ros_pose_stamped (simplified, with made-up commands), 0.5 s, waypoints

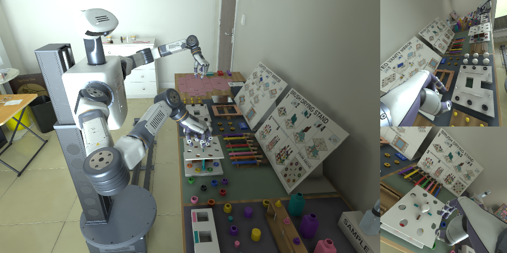R 451 -254 152, 2 0 -100, 100 -1 2, 34, tips 15 23 124, 24 71 126, 7 71 125, -10 40 63, -21 39 59. L 526 407 200, -15 -14 -98, -67 75 0, 13, tips 15 -27 125, 15 -66 125, 6 -44 75, -10 -40 66, -22 -39 59. Base. Camera 370 -1020 680, 6 86 -51, 100 -7 -1
right_pose: {position: {x: 0.4515, y: -0.2536, z: 0.1516}, orientation: {x: 0.712, y: 0.702, z: 0.007, w: 0.004}}
right_gripper: {position: 0.0335}
right_thumb: {thumb_x: 0.0149, thumb_y: 0.0226, thumb_z: 0.1244}
right_index: {index_x: 0.0238, index_y: 0.0712, index_z: 0.1257}
right_middle: {middle_x: 0.0065, middle_y: 0.0711, middle_z: 0.1252}
right_ring: {ring_x: -0.0100, ring_y: 0.0401, ring_z: 0.0633}
right_little: {little_x: -0.0211, little_y: 0.0394, little_z: 0.0589}
left_pose: {position: {x: 0.5262, y: 0.4067, z: 0.2001}, orientation: {x: 0.355, y: -0.929, z: 0.039, w: 0.097}}
left_gripper: {position: 0.0130}
left_thumb: {thumb_x: 0.0155, thumb_y: -0.0271, thumb_z: 0.1248}
left_index: {index_x: 0.0153, index_y: -0.0662, index_z: 0.1255}
left_middle: {middle_x: 0.0064, middle_y: -0.0439, middle_z: 0.0746}
left_ring: {ring_x: -0.0097, ring_y: -0.0400, ring_z: 0.0659}
left_little: {little_x: -0.0215, little_y: -0.0392, little_z: 0.0591}
base: {forward: 0.0000, left: 0.0000, turn_left: 0.000}

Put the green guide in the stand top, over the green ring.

right_pose: {position: {x: 0.4225, y: -0.3102, z: 0.0994}, orientation: {x: 0.709, y: 0.705, z: 0.000, w: 0.002}}
right_gripper: {position: 0.0338}
right_thumb: {thumb_x: 0.0149, thumb_y: 0.0227, thumb_z: 0.1244}
right_index: {index_x: 0.0238, index_y: 0.0720, index_z: 0.1257}
right_ring: {ring_x: -0.0100, ring_y: 0.0400, ring_z: 0.0658}
right_little: {little_x: -0.0207, little_y: 0.0395, little_z: 0.0592}
left_pose: {position: {x: 0.5261, y: 0.4068, z: 0.2002}, orientation: {x: 0.355, y: -0.929, z: 0.039, w: 0.097}}
left_gripper: {position: 0.0087}
left_thumb: {thumb_x: 0.0155, thumb_y: -0.0296, thumb_z: 0.1248}
left_index: {index_x: 0.0154, index_y: -0.0639, index_z: 0.1256}
left_middle: {middle_x: 0.0064, middle_y: -0.0439, middle_z: 0.0736}
left_ring: {ring_x: -0.0097, ring_y: -0.0401, ring_z: 0.0658}
left_little: {little_x: -0.0209, little_y: -0.0390, little_z: 0.0583}
